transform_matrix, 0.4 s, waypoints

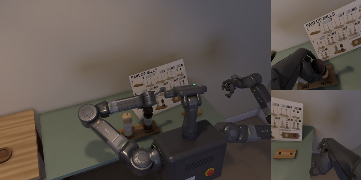R 370 -472 175, 12 38 -92, 95 -30 0, 29, tips 16 17 107, 16 77 107, 6 43 74, -10 40 66, -21 40 59. L 420 28 179, 5 -27 -96, -98 -19 0, 35, tips 13 -12 124, 15 -78 125, 6 -45 63, -10 -43 56, -22 -42 51. Base. Camera -531 452 1164, 73 -27 -63, -36 -93 -2
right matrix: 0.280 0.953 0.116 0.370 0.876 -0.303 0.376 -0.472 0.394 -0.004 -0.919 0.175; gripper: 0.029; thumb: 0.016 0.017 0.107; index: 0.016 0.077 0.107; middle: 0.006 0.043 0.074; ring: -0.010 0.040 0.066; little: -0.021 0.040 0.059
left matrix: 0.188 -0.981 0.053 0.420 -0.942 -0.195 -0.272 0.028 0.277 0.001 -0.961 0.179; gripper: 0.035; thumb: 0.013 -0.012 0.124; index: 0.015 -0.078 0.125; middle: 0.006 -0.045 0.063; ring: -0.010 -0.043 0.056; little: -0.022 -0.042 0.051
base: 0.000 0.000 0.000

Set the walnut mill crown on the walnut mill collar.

right matrix: 0.280 0.953 0.117 0.370 0.876 -0.303 0.376 -0.472 0.394 -0.003 -0.919 0.175; thumb: 0.016 0.016 0.107; middle: 0.006 0.043 0.073
left matrix: 0.187 -0.981 0.053 0.420 -0.942 -0.195 -0.272 0.028 0.277 0.001 -0.961 0.168; gripper: 0.019; thumb: 0.015 -0.026 0.123; index: 0.016 -0.064 0.123; middle: 0.006 -0.044 0.063; little: -0.021 -0.041 0.052
